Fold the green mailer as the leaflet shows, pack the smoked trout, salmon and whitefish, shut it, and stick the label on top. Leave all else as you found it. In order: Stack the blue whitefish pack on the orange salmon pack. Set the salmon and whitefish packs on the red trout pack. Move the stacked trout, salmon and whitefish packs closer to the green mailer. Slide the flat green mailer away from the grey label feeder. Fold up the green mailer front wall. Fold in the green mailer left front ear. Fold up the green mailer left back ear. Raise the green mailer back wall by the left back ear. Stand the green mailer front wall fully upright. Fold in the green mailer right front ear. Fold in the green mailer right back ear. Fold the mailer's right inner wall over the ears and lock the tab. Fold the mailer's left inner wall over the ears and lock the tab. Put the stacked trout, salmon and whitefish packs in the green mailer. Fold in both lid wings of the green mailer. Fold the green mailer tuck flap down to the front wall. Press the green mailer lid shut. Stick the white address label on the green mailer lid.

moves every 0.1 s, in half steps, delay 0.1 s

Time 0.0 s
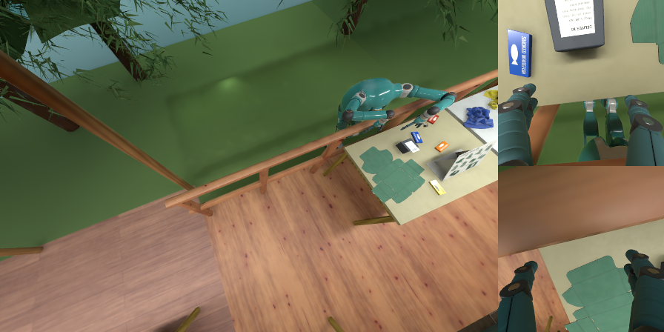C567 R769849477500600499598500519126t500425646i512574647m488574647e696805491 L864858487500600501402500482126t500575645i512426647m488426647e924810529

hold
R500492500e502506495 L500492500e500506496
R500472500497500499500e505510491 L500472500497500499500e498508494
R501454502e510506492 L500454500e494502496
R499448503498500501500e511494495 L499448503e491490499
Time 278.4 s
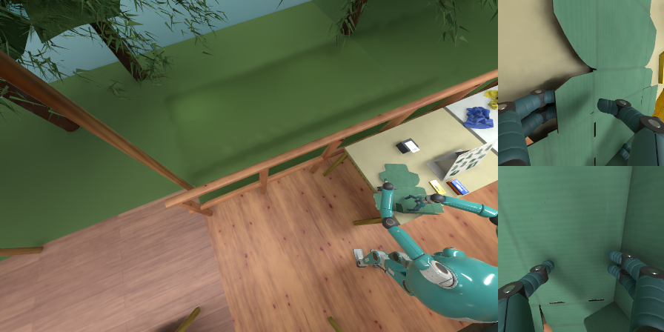C567 R827897314488599500494500400080t500451646i512549647m488548646e889810271 L794897346555583510583446487042t500530630i512471631m488472630e739844269

R502528499
R501528497
Ri500497501
hold
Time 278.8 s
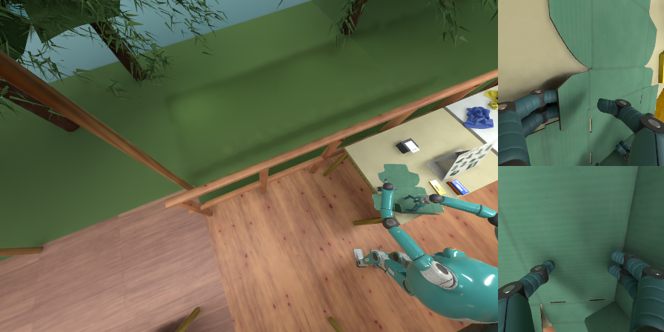C567 R827897314488599501494500400080t500452645i512551645m488548646e889810271 L794897346555583510583446487042t500530630i512471631m488472630e740844269

Rt500498500i500496502 Li500502499
L503496503499500503500
Ri500495502 L519484505500498515500
L537470506501496528500
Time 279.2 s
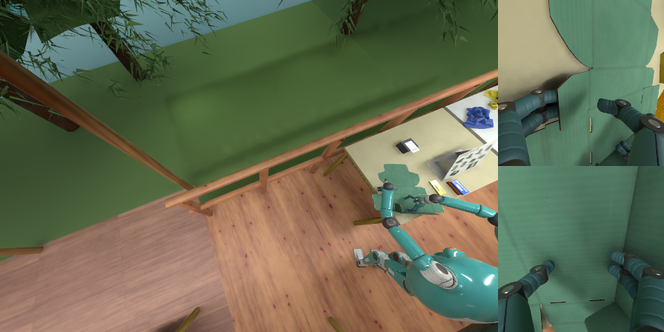C567 R827897314488599501494500400080t500452645i512550645m488548646e889811271 L795896346551585510586450488042t500530630i512471631m488472630e740843270

Rt500498501i500494503 L558464504503496533500
L572468501503496533500
Rt500498501i500494503 L588488498501496528500
L595514500501498517500
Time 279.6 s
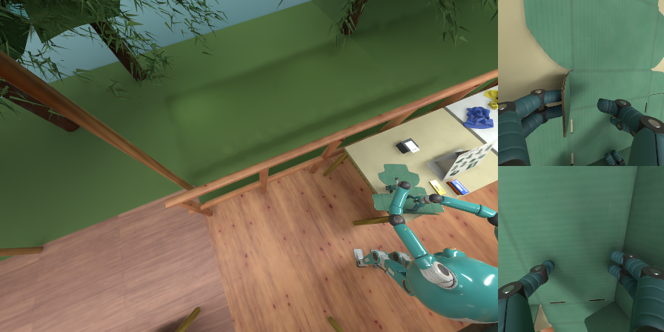C567 R827897314488599500494500400080t500451645i512550646m488548646e889811271 L811891346529595513596472490042t500530630i512472630m488471630e752835275

Rt500498501i500494502 L586544499499498509500
L565560499i500499500
Ri500493502 L538544502
L512518504
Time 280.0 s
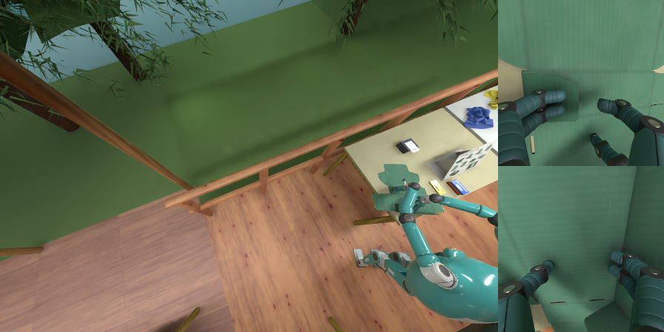C567 R827897314488599500494500400080t500451646i512549647m488548646e889811271 L823899345526596513596475491041t500530630i512472630m488472629e767836275

Rt500498500
Lm500499503
Rt500498500 L499504503t500495500i500504501m500502503
L493494503t500494500m500503502
L484482504i500505500m500504501
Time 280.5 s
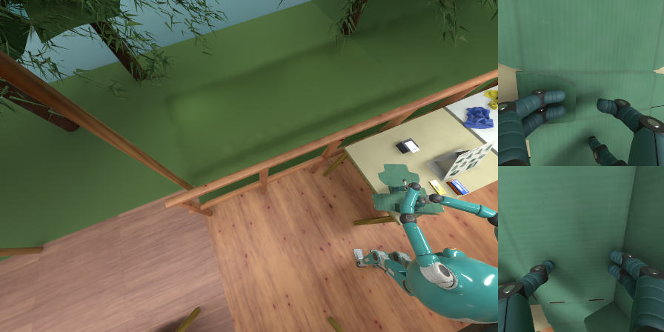C567 R827897314488599500494499400080t500451646i512549647m488548646e889811271 L822899345526596513596475490036t500527630i512474631m488473631e767836275

Ri500493501 L476474505i500505500m500505500
L472470505t500498500i500505500m500505500e468498500
L472474505i500505500m500505500
L470480506t500497500i500505500m500505501
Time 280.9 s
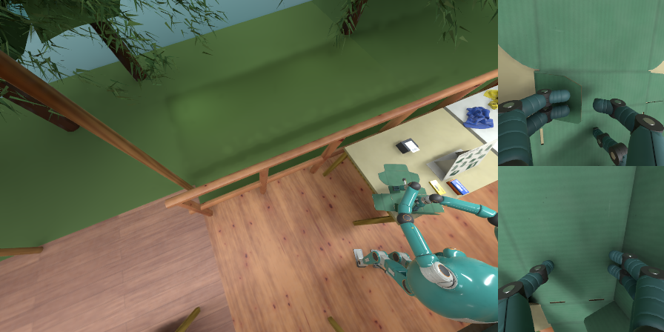C567 R827897314488599500494500400081t500450645i512549646m488548646e889811271 L816892345527595513596474491027t500524630i512480631m488480630e761836276

Ri500492502 L467484505t500497500i500505500m500505501
L466490506500500500500t500496499i500505500m500505500
L464498508501500502500t500496500i500505500m500506500
L465508510501498502500t500496500i500505500m500506500
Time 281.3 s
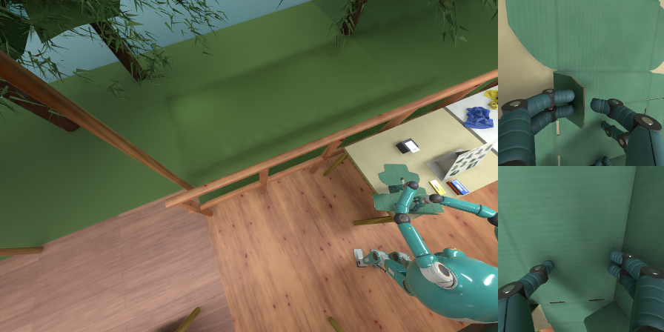C567 R827897314488599500494500400080t500451645i512549646m488548646e889811271 L810890346526595514596475490018t500520630i512485631m488485631e755835275

L468514511502496504500t500496500i500505500m500505500
L471520514500496504500t500496500i500505500m500505500
L472522516500496504500t500496500i500505500m500506500
L474522515502496504500t500495500i500505500m500505500
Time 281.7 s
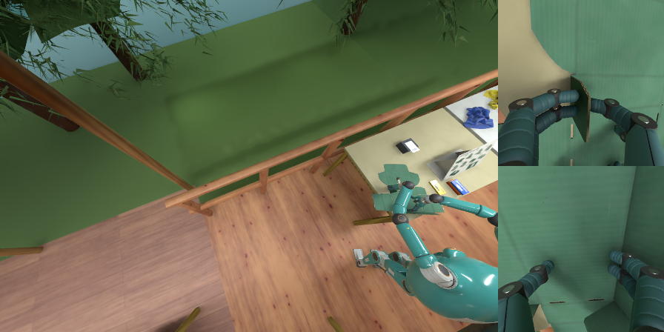C567 R827897314488599500494500400080t500451645i512549647m488548646e889811271 L803893348523596515597478493008t500515630i512490631m488491631e753835275

L482516509t500495500i500505500m500505500
Rt500499500i500491501 Lt500495500i500504500
Lt500500499i500501499m500501499
Lt500496496i500503497m500504497
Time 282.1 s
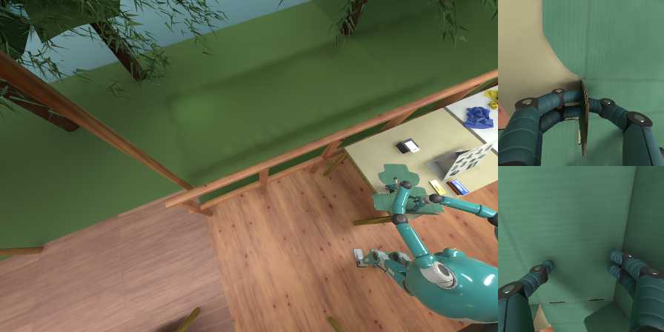C567 R827897314488599500494499400081t500450645i512549646m488548646e889811271 L801895349522596516598479494001t500512630i512494631m488494631e752836275

Lt500491493i500507495m500508494
R502528499 Lt500488492i500509494m500510494
Ri500491502
L502502504i500509495m500511494
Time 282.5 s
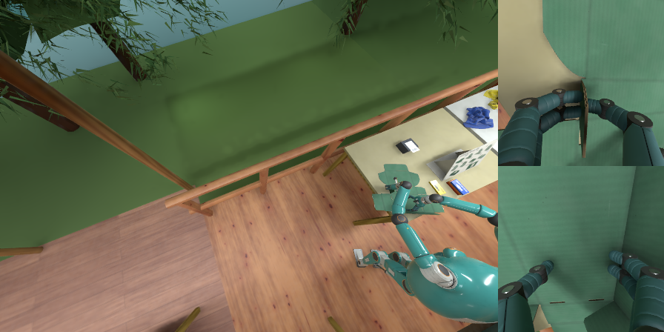C567 R827897314488599500494500400081t500450645i512549646m488548646e889811271 L801895349522596516598479494000t500510629i512495630m488495630e752836275

hold
hold
Rt500500501 L502490488498506501500
L502478473498512501500
L500480470510510498500
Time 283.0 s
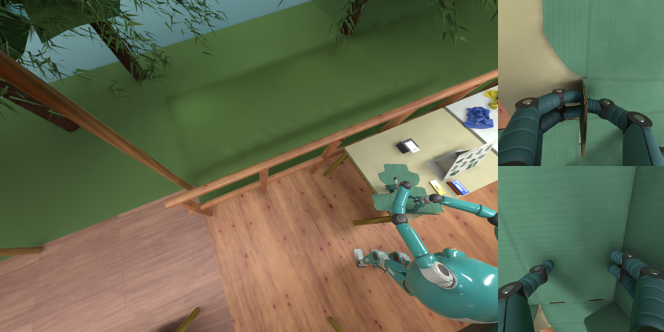C567 R827897314488599500494499400080t500451645i512549647m488548646e889810271 L801893347522596515597480490000t500510629i512495630m488495631e749835275

Ri500490501 L502486473524502496500
Ri500489501 L504492472531498496500
L505494474533496495500
L507498475532494493500
